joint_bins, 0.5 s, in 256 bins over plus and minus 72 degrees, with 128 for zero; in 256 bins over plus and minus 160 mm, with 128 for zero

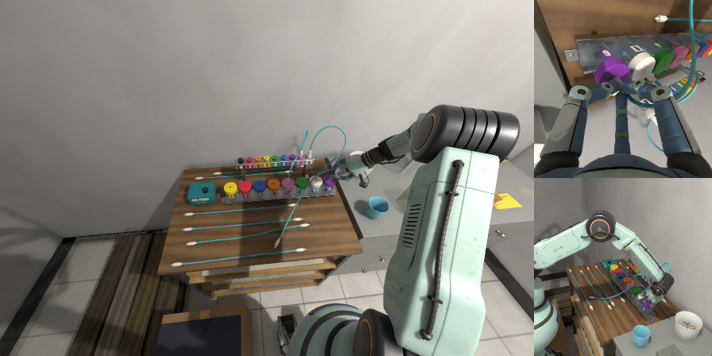R joints 30 47 85 48 59 -126, 554 -149 927, 24 55 -80, 35 72 60, 6, tips 0 -14 146, 9 3 143, -10 3 143. Torso joints 303. Base. Head -6 50. Camera 48 202 1552, 64 -7 -77, -11 -99 0

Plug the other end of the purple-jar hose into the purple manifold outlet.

128 128 128 128 128 128 50 128 125 128 138 132 132 118 131 133 128 128 128 128 128 128
